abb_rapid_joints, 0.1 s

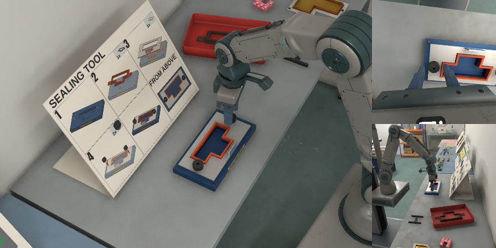R joints -24 18 -30 116 12 49 150, 485 -15 59, -1 0 -100, -29 96 0, 42. Torso joints 382. Base. Camera -48 834 1194, 41 -50 -76, -80 -60 -3
MoveAbsJ [-23.7,17.8,-30.0,116.0,11.6,49.4,150.3], vmax, fine, tool0;
g_MoveTo 41.5;
Set_torso [381.5];
Set_base [0.0,0.0,0.0];

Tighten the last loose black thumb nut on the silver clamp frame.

MoveAbsJ [-25.4,13.5,-31.2,115.0,8.5,54.0,152.9], vmax, fine, tool0;
g_MoveTo 44.0;
